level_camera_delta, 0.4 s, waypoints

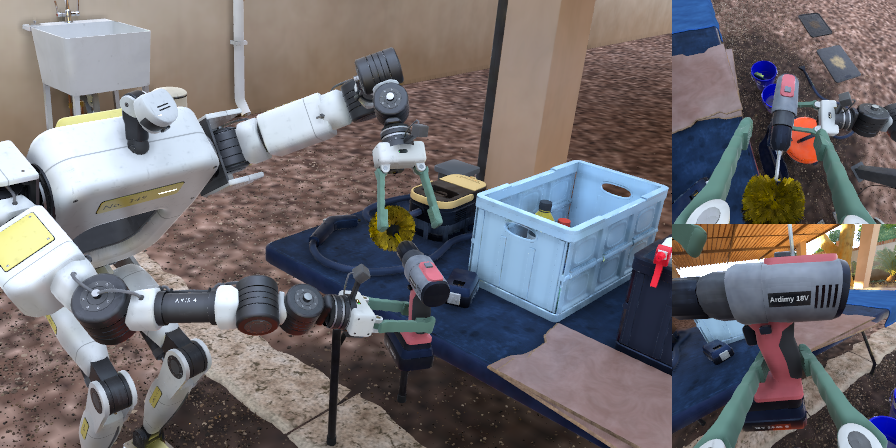R 195 720 1196, 94 20 29, 30 -1 -95, 43. L 168 556 1281, 16 78 -61, -97 0 -26, 96. Camera 849, 2 40 91, 100 -4 0

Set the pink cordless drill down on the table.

R499496501501500500490 L513568446502499500500
